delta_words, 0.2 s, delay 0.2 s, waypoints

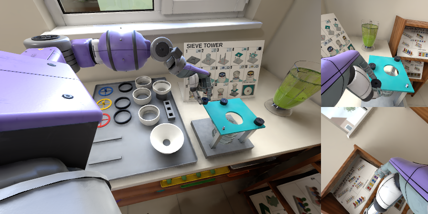R 331 405 -213, 61 0 79, 79 0 -61, 96, tips 15 -12 123, 21 106 124, 4 106 125, -13 107 122. L 156 306 331, 30 77 -57, -88 0 -47, 11, tips 15 -30 124, 15 -65 126, 6 -45 63, -10 -43 56. Base. Head 50 46. Camera 499, 0 72 69, 100 0 0

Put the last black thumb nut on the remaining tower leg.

R up 1 tipaway 0t500500500i500500500m500500500r500500500 L right 42 up 5 near 83 cw 10 close 11t501497499i501504499m500501502r500501501 B500500500 E499500
